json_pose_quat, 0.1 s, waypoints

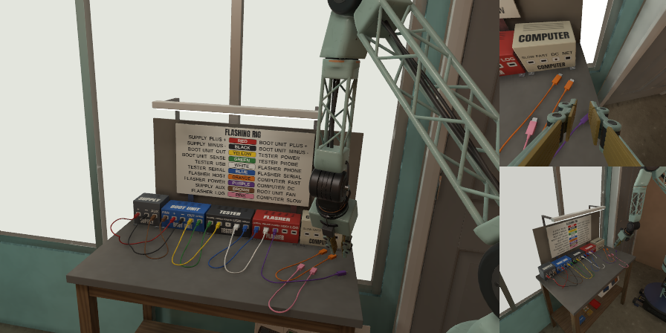R 275 -592 97, -19 -54 -82, -94 34 0, 26. Camera 386 554 694, 16 -94 -28, -98 -18 4
{"arm": {"position": [0.275, -0.592, 0.097], "rotation": [0.242, 0.549, -0.781, 0.173], "gripper": 0.026}}

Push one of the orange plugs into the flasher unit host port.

{"arm": {"position": [0.315, -0.687, 0.100], "rotation": [0.266, 0.453, -0.839, 0.142]}}
